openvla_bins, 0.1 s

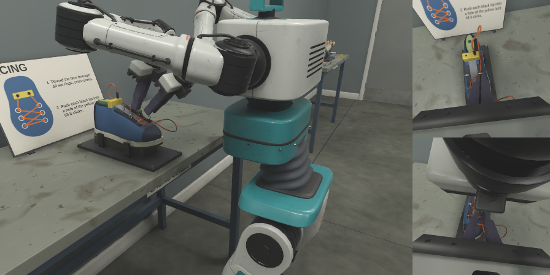R -174 -90 1001, -63 50 60, 52 -30 80, 20. L -230 -106 1034, -40 73 55, 52 -31 79, 2. Base. Camera 1301, 1 -93 -37

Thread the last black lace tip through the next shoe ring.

128 128 128 128 128 128 39 127 127 128 130 127 130 0 128 128 128
